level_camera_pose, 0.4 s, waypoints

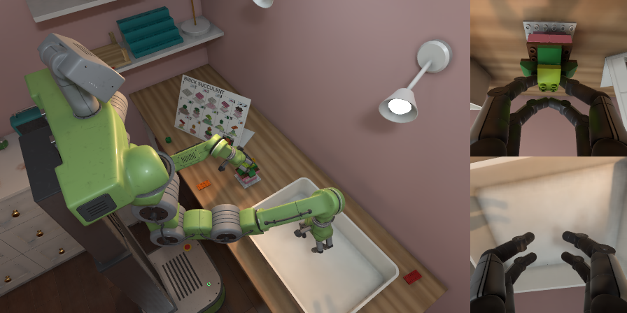R 230 1000 444, 0 100 0, -43 0 90, 41, tips 18 -28 147, 18 29 147, -18 28 146, -18 -28 146. L 10 1076 858, 48 82 31, -54 0 84, 25, tips 18 20 146, 18 -21 146, -18 -5 141, -18 5 141. Base. Camera 1195, -3 77 64, 100 4 0
R558750361500600500457500590041t500500500i500500500m500500500r500500500 L502769464548582531446500584025t500500500i500500500m500500500r500500500 B500500500

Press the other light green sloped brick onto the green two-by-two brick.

L503773465548582531446500584010t500472487i500538480m500521488r500479488
